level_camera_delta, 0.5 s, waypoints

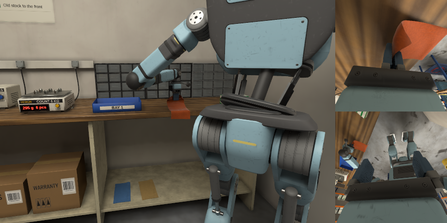R 559 -333 1269, 0 100 0, 83 0 -56, 94. L 55 243 1424, 1 100 -3, 24 -3 -97, 3. Camera 1162, 0 23 97, 100 0 0

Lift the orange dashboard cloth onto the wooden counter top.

R500500500 L478512619496506499497
